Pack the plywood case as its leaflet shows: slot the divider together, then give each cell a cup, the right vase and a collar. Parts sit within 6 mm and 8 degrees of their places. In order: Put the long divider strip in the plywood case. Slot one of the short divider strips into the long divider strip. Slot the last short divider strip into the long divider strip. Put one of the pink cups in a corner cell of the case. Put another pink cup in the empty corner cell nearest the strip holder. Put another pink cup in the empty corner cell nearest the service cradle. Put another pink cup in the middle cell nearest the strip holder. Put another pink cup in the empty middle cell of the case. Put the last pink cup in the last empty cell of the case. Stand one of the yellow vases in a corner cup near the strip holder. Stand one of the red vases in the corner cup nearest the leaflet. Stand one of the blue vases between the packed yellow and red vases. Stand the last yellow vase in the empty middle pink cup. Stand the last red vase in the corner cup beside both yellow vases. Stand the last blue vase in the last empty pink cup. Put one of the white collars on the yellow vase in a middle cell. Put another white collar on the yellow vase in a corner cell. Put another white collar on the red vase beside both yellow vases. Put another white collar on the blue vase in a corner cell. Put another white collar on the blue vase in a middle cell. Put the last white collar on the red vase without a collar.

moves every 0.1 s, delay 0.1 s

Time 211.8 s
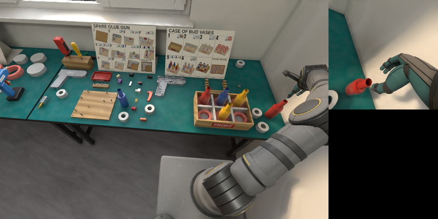C557 R657642366500600500590500543039t513514605i518565605m504565605e589574292 E504557

R499527501
R499527500
R499522501
R500521500
R500522500
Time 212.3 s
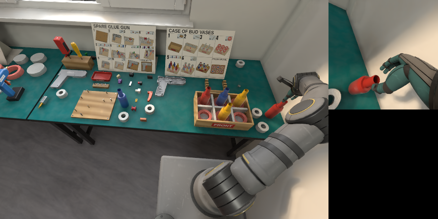C557 R657653366500600500590500543039t513514605i518565605m504565605e590578294 E504557

R500525500
R499522500
R499514500
hold
R500501500
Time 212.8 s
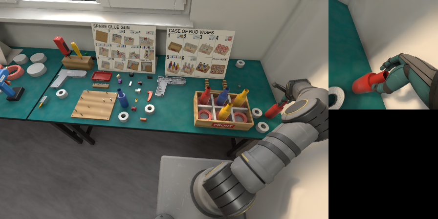C557 R657661366500600500590500543039t513514605i518565605m504565605e590581296 E504557

Rt500506500i500495500m500495500
hold
Ri500495500m500495500
Rt500505500i500495500m500495500
Rt500505500i500495500m500495500
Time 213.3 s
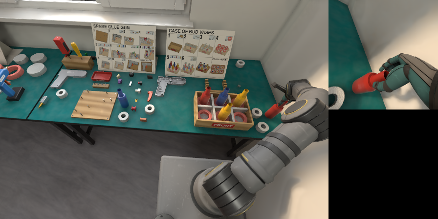C557 R657661366500600500590500543028t513519605i518560605m504560605e590581296 E504557

Rt500505500i500495500m500495500
Rt500505500i500494500m500495500
Rt500505500i500495500m500495500
Rt500502500i500499500m500499500
Rt500508498i499496499m500499499
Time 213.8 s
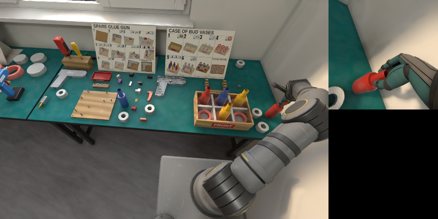C557 R657661366500600500590500543019t513522606i518554606m504554606e590581296 E504557

Rt501515495i499493497m500497498
Rt502519493i499489496m500495497
Rt502517494m500494498
Ri500488497m500493498
Ri500488496
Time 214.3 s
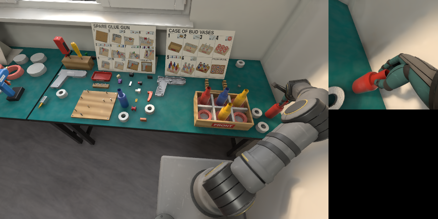C557 R657661366500600500590500543017t513525604i518554605m503554605e590581296 E504557

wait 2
R500487500
R500474500
R500458500
R497449499500501500500e495480488
R485450497500502500500
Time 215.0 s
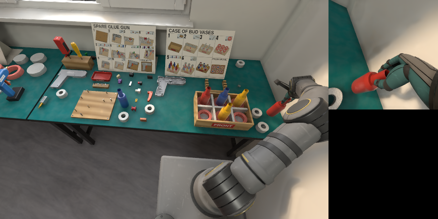C557 R657652366500600500590500543017t513524604i518553605m503554605e589576294 E504557

R471458494
R455471491500503500500
R444482489500503500500
R437489487500503501500
R436491486499503501500
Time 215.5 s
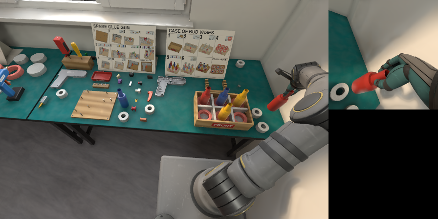C557 R642637362501600501592499540017t513524604i518553605m503554605e577559288 E504557

R435492486499503501500
R436493486499504501500
R437496487
R442502488500503501500
R460515491500503500500e487494495
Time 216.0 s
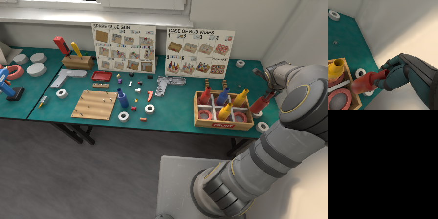C557 R615634356501600500593499536017t513524604i518553605m503554605e560549282 E504557

R479528495
R494535499
R498534501499500501500
R499523500
R500512500t500517495
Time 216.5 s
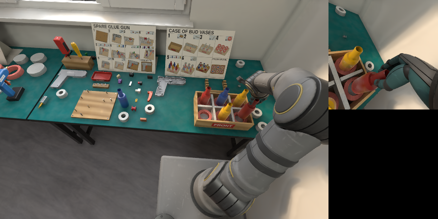C557 R607646355500600500594500534017t513524604i518553605m503554605e562551285 E504557

hold
hold
hold
R498502501500500498500
R497504501500500497500
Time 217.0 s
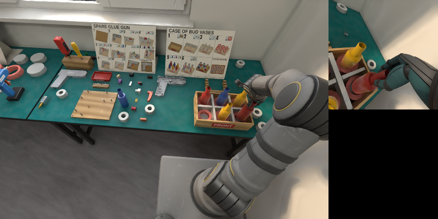C557 R607648355500600500594500534017t512524605i518553605m503554605e563552286 E504557

R497507501
R499508500
R500511500
R500514500
R500514501
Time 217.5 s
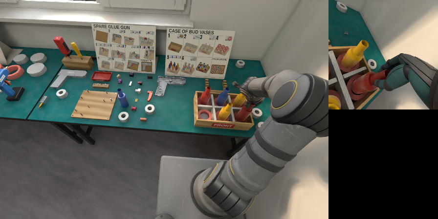C557 R606652355503600500594498534017t512524605i518553605m503554605e563553289 E504557

R500512500t502518495i499490497
R500507500
R500503500
hold
hold
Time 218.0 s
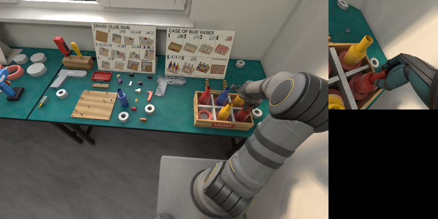C557 R606656355503600500594498534017t513525605i518554605m503554605e564554290 E504557

Rt501509498i499494499m500497499
Rt499500500i500499500m500499500
Rt500499500i500501500m500501500
Rt500499500i500502500m500502500
Rt500499500i500502500m500503500
Rt500498500i500503500m500503500
Rt500492499i500508499m500508499
Ri500507500m500506500
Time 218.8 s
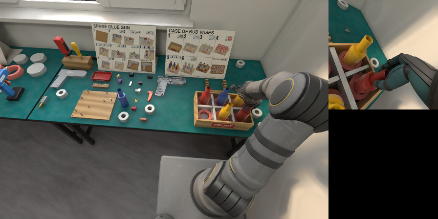C557 R606656355503600500594498534024t512521605i518557606m503558606e564554290 E504557

Rt500495500i500505500
Rt500498500
hold
Rm501500500
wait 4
R500491500
R500480500t500498500i500502500m500503500
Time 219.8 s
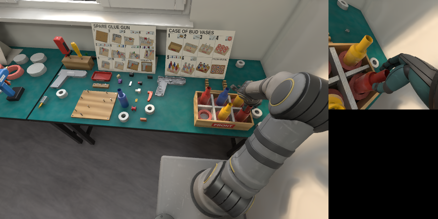C557 R606655355503600500594498534035t512515605i518563606m504563606e564554290 E504557

R500464500500499500500
R497455501500496500500
R480460504500491500500
R459473508500486500500
R443487510499483500500
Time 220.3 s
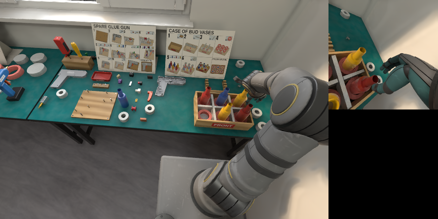C557 R600640356503600500591497542039t512513605i518565606m504566606e557548281 E504557

R436494511499482500500
R433498512499483501500
R432499512500483501500
R432499512500483501500
R433499512500483501500
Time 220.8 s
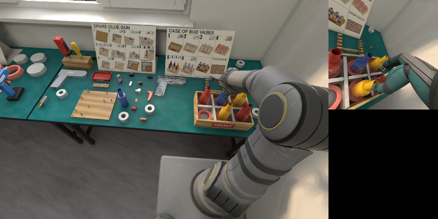C557 R572638360503600500577497564040t512513605i518565606m504566606e549546278 E504557

R433499512500483501500
R433499512500483501500
R433499512500483501500e497502508
R433499512499483501500
R433499512499483501500
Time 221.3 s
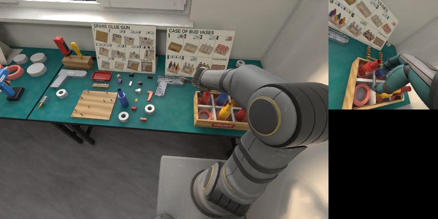C557 R542638365502600501558498581040t512513605i518565606m504566606e546546280 E504557

R433498512500483501500
R433499512500483501500
R433499512500483501500
R433499512500483501500
R432499512500483501500e494514528
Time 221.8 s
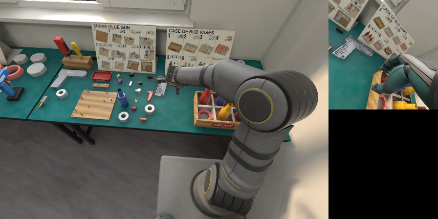C557 R513637370502600500536499593040t512513605i518565606m504566606e544550290 E504557

R433499511500483501500e492517530
R433498512500482501500
R433498512500482501500
R433498512500483501500
R434499512500483500500
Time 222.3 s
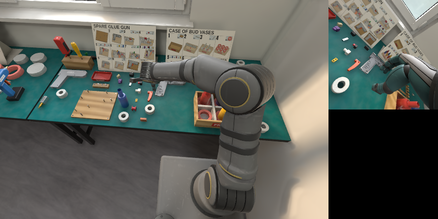C557 R484637375501600500511500599040t512513605i518565606m504566606e538558302 E504557

R434499512500483501500
R434499512500483501500
R433499512501483501500e468535522
R433498512501483501500
R435501511501483501500
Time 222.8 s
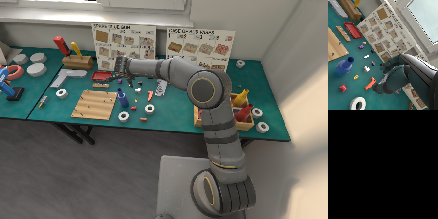C557 R454637379501600500486500599040t512513605i518565606m504566606e525572312 E504557

R447511509500483501500
R462521507500484501500
R480519505
R492510503501495501500
hold
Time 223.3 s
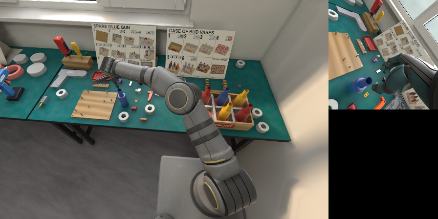C557 R439643382501600499467501595040t512513605i518565606m504566606e515585315 E504557

hold
hold
hold
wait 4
R501511500
R501523500
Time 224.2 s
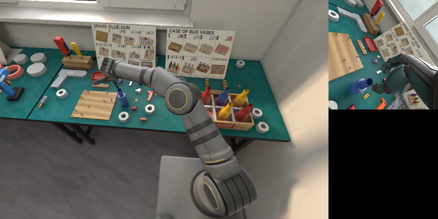C557 R438643382500600500467500594040t512513605i518565606m504566606e515585315 E504557

R501528500
R501525500
R501520500
R501520500
R501523500
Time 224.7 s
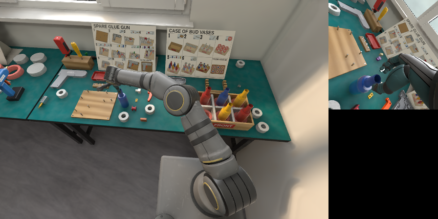C557 R439654382500600500467500594040t512513605i518565606m504566606e514589316 E504557

R501524500
R501518500
hold
hold
Rt500504500i500497500m500496500
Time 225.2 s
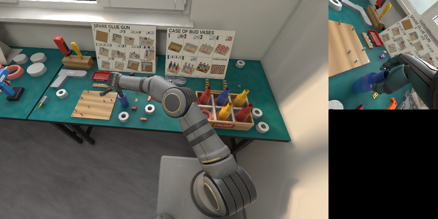C557 R439661382500600500467500594040t512513605i518565606m504566606e513591317 E504557

Rt500506500i500494500m500494500
hold
Rt500505500i500494500m500494500
Rt500504500i500494500m500494500
Rt500504500i500494500m500494500
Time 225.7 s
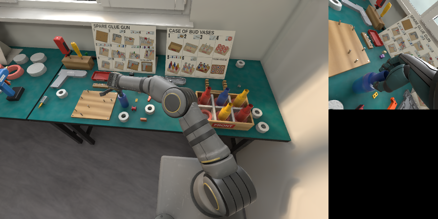C557 R439661382500600500467500594025t512520605i518557606m504558606e513591317 E504557

Rt500505500i500494500m500494500
Rt500505500i500494500m500494500
Rt500500499i500499500m500496500
Rt501507498i499495498m500498498
Rt501514496i499492497m500497498
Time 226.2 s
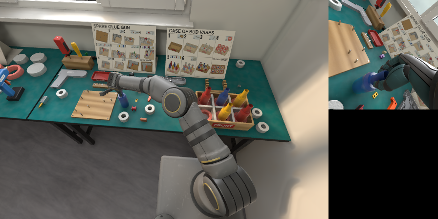C557 R439661382500600500467500594019t513521604i518552606m504553606e513591316 E504557

Rt502517496i499491497m500497498
Rm500496498
Rt501515496m500495498
Ri500491497
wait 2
R501487500e504497501
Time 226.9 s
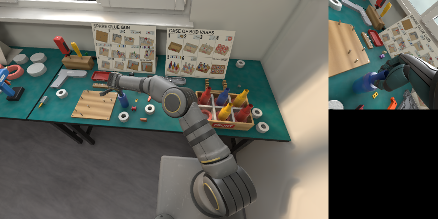C557 R439661382500600500467500594017t512523604i518552605m503553605e513591317 E504557

R501474500
R501457500t501515496i499490497
R503448499500502500500m500494498
R516451496500507500500t502517495i499489496
R531460493500512500500
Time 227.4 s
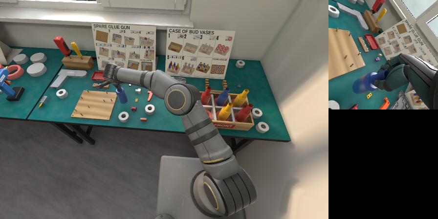C557 R440645382500600500470500595017t512523604i519552606m503553605e516584315 E504557

R548474490500516500500
R559486488500517500500e538460489
R565493487500517500500
R567496486499517500500
R567496486499517499500
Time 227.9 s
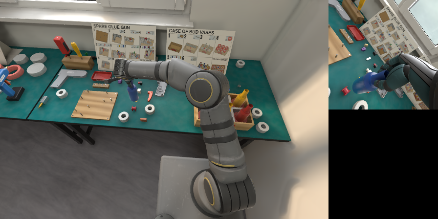C557 R463638377499600501493499600017t512523604i519552605m503553605e531567310 E504557

R567496486499517499500
R567496486499516499500
R567496486499516500500
R567496486499517500500e521477469
R567496487500517500500
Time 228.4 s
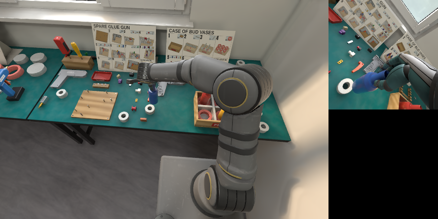C557 R491636372500600500517500599016t512523604i519551605m503553605e541554297 E504557

R567496487500517499500
R566496486499517500500
R566496486499517500500i499493498m501492497
R567496486499517500500
R566496487500516499500
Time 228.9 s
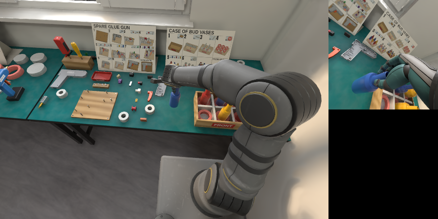C557 R519635366499600500541500591015t513524604i519549605m503554606e545547283 E504557

R566496487500516499500
R566496487500516499500
R566496486499517500500
R564499487499517500500
R559504488500517500500
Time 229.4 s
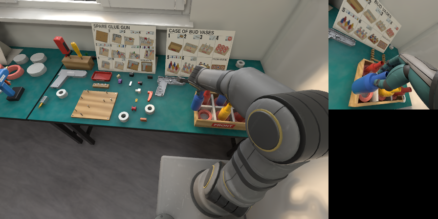C557 R547634361500600500562500579015t513524604i519549605m503554606e544544273 E504557

R541517492500514500500
R522529496500510499500t500515495m501491496
R507536499
R501534500500503499500
R500523500500501500500
